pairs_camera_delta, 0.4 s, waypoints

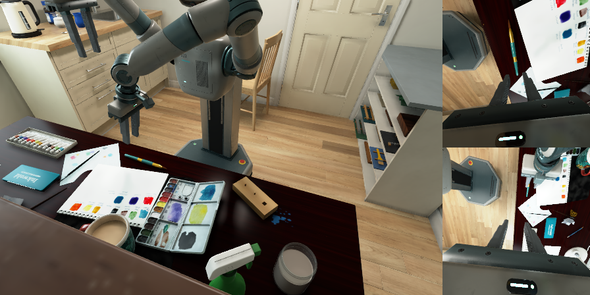R -427 -314 727, -1 77 64, -42 58 -70, 45. L -324 -40 806, -23 68 69, -40 59 -71, 36. Base. Camera 610, 1 -76 -64

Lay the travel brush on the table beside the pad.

R: position x=+0 y=+0 z=+0 rotation rx=+0.0 ry=+0.0 rz=+0.0 | L: position x=+0 y=-22 z=-18 rotation rx=+0.1 ry=+0.1 rz=+0.0 | base forward=+0 left=+0 turn_left=+0.0
